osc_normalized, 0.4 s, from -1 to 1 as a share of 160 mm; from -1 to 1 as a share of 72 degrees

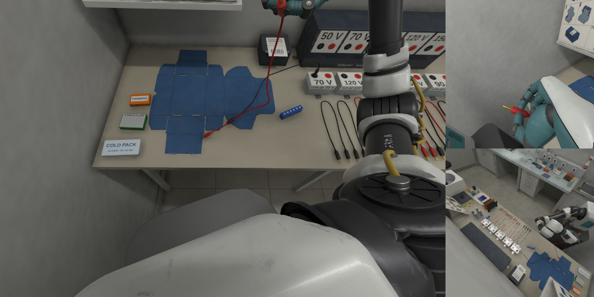R 324 -199 424, -57 70 -43, 79 62 -5, 0, tips 18 36 106, 19 55 108, 7 46 61, -10 43 55, -23 42 50. Base. Head -20 60. Camera 86 -28 576, 40 -17 -90, -34 -94 2

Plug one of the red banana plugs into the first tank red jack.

[-0.001, 0.001, 0.003, 0.000, 0.000, 0.000, 1.00, -0.001, -0.039, 0.038, -0.007, 0.030, 0.044, 0.000, -0.007, 0.008, 0.000, 0.000, 0.000, 0.004, -0.004, 0.006, 0.000, 0.000, 0.000, 0.000, 0.000]
